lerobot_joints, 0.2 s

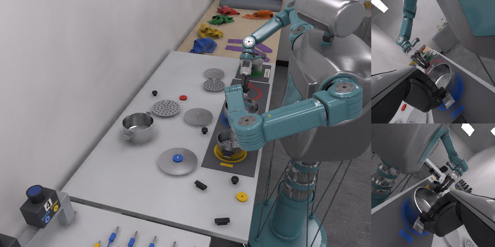R joints 61 104 -88 127 134 -42 -88, 259 -322 971, 4 17 -98, 23 96 18, 13, tips 15 31 124, 22 59 125, 4 60 125. L joints 79 16 -95 106 87 -40 -20, 310 -111 970, -4 -17 -99, 24 96 -17, 14, tips 15 -33 124, 21 -62 125, 4 -62 124. Torso joints 361. Base. Camera 511 1084 1796, 3 -80 -60, -100 -3 0
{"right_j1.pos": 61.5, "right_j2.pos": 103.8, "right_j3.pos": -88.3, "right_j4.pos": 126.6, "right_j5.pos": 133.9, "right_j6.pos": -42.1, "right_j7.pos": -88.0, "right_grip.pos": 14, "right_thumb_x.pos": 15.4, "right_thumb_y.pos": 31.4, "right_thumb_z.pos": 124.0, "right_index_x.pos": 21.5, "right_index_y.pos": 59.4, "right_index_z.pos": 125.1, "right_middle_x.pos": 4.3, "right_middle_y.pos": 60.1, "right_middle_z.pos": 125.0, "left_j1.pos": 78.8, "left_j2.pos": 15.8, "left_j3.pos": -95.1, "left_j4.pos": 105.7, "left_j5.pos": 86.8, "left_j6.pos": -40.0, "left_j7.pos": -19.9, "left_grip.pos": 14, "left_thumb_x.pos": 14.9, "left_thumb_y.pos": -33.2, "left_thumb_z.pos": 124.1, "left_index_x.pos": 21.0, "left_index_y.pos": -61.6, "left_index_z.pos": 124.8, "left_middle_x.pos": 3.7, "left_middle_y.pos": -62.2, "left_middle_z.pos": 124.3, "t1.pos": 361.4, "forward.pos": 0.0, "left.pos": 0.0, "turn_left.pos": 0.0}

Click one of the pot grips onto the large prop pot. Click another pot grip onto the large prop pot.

{"right_j1.pos": 61.0, "right_j2.pos": 102.0, "right_j3.pos": -89.3, "right_j4.pos": 124.7, "right_j5.pos": 134.0, "right_j6.pos": -42.3, "right_j7.pos": -90.3, "right_grip.pos": 1, "right_thumb_x.pos": 16.4, "right_thumb_y.pos": 44.2, "right_thumb_z.pos": 120.1, "right_index_x.pos": 20.4, "right_index_y.pos": 50.5, "right_index_z.pos": 122.4, "right_middle_x.pos": 3.8, "right_middle_y.pos": 55.6, "right_middle_z.pos": 122.9, "left_j1.pos": 77.8, "left_j2.pos": 16.5, "left_j3.pos": -96.3, "left_j4.pos": 107.0, "left_j5.pos": 82.9, "left_j6.pos": -38.6, "left_j7.pos": -16.4, "left_grip.pos": 1, "left_thumb_x.pos": 15.3, "left_thumb_y.pos": -44.4, "left_thumb_z.pos": 120.9, "left_index_x.pos": 20.2, "left_index_y.pos": -54.5, "left_index_z.pos": 122.4, "left_middle_x.pos": 3.9, "left_middle_y.pos": -58.6, "left_middle_z.pos": 122.8, "t1.pos": 361.3, "forward.pos": 0.0, "left.pos": 0.1, "turn_left.pos": 0.0}
